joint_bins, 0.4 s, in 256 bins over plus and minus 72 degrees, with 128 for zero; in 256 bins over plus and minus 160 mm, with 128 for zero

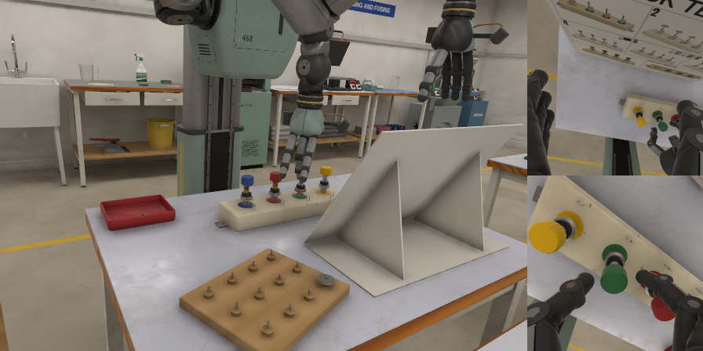R joints 110 17 -126 120 -55 3 -114, 410 -79 111, 0 1 -100, 52 -85 -1, 43, tips 0 -31 145, 23 104 128, 0 29 146, -23 104 128. L joints 123 8 -126 73 -70 40 -119, 620 94 312, 0 0 -100, 0 -100 0, 126, tips 0 76 145, 23 -74 147, 0 -74 147, -23 -74 147. Torso joints 787. Base. Camera 982 -713 357, -71 63 -30, 65 76 7

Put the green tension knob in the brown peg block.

122 132 135 128 120 125 209 87 128 128 128 128 128 128 128 128 128 128 128 128 128 128 128 128 128 128 128 255 128 128 128 128 128 128 128 128 128 128 128 128 128 128 128 128
